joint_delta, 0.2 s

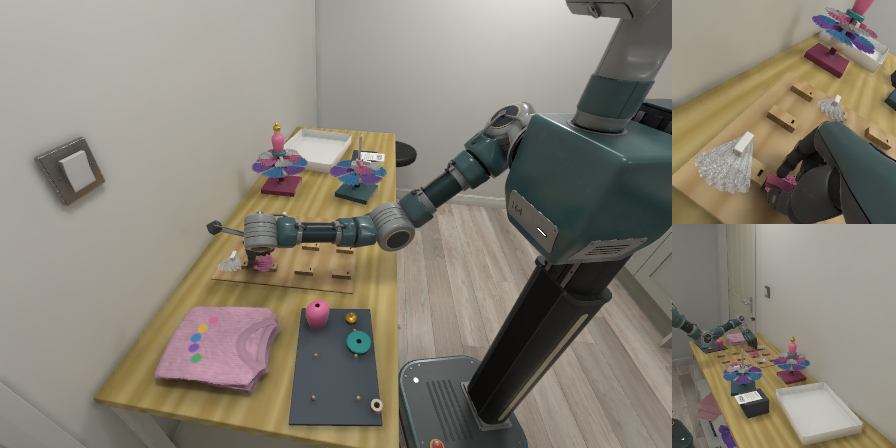R joints 44 -1 -12 59 -33 -98 103, 677 -210 35, 24 -3 -97, -8 -100 1, 4, tips 16 34 125, 16 62 125, 7 43 74, -10 40 65, -22 39 59. Torso joints 706. Base. Camera 526 435 634, -10 -79 -60, -99 11 2

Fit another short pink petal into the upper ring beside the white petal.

R500500500499500501500496t501512495i501489496m500500498r499500497l501500497 B500500500
